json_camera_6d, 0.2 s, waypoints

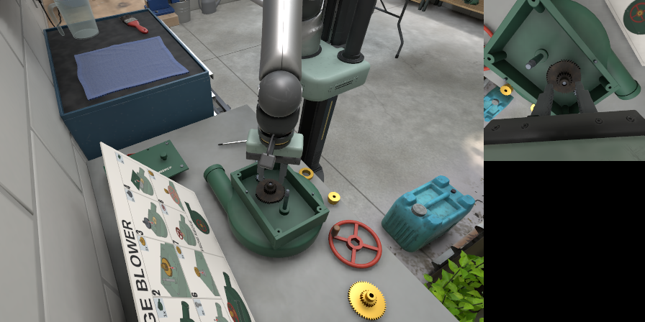R 68 35 639, 2 67 74, -99 -11 12, 35. Camera 629, -2 -67 -74
{"arm": {"position": [0.068, 0.035, 0.639], "rotation": [-0.167, 0.734, -0.659, -0.986, -0.113, 0.124], "gripper": 0.035}}

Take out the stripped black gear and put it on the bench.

{"arm": {"position": [0.068, 0.045, 0.650], "rotation": [-0.175, 0.733, -0.657, -0.984, -0.119, 0.130], "gripper": 0.035}}
